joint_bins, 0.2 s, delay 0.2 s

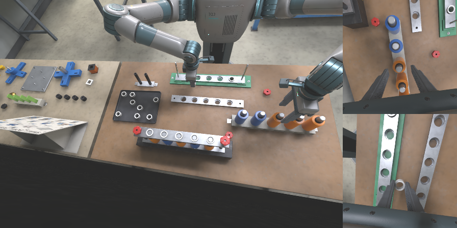R joints 123 31 -113 122 -64 73 -10, 455 -124 67, -9 -1 -100, 100 1 -9, 30. L joints 129 37 -124 88 -59 84 -49, 638 282 159, 0 0 -100, -100 -1 0, 68. Torso joints 511. Base. Camera 964 -33 844, -36 -21 -91, -17 97 -16

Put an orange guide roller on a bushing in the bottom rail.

126 107 133 124 131 121 144 0 128 128 128 128 128 128 128 135 128 128 128 128
